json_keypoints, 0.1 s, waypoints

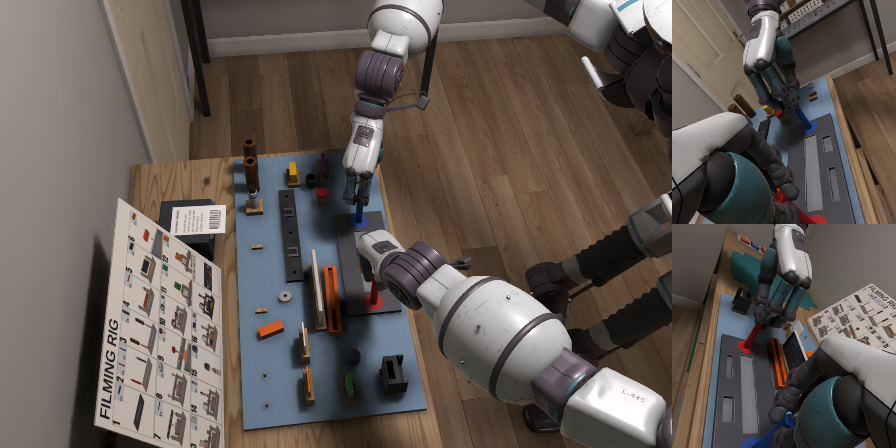R 644 -113 113, 4 8 -100, 48 87 9, 3, tips 20 47 153, 34 70 154, 9 71 154. L 646 104 115, 3 -8 -100, -33 94 -9, 4, tips 23 -46 153, 33 -69 154, 9 -72 155. Base. Camera 828 759 1167, -9 -60 -79, -99 13 1
{"right": {"points": [639.6, -121.8, 232.6, 638.8, -122.8, 112.0, 650.1, -102.5, 114.0], "thumb": [20.3, 46.7, 152.8], "index": [33.8, 70.2, 154.1], "middle": [8.6, 70.6, 153.9]}, "left": {"points": [642.3, 113.9, 235.0, 642.1, 115.4, 114.5, 649.9, 93.3, 116.5], "thumb": [23.0, -46.4, 153.2], "index": [33.3, -69.0, 153.7], "middle": [9.4, -71.7, 155.0]}, "base": [0.0, 0.0, 0.000]}

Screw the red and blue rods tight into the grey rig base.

{"right": {"points": [636.5, -119.2, 233.7, 637.2, -119.2, 113.3, 651.7, -105.6, 115.0], "thumb": [22.9, 57.2, 149.7], "index": [32.7, 65.3, 152.4], "middle": [8.5, 66.6, 151.7]}, "left": {"points": [647.7, 115.6, 236.9, 647.7, 114.3, 116.5, 648.1, 94.4, 118.4], "thumb": [20.9, -58.4, 149.1], "index": [33.1, -65.9, 152.7], "middle": [8.9, -64.8, 152.0]}, "base": [0.2, 0.1, 0.000]}
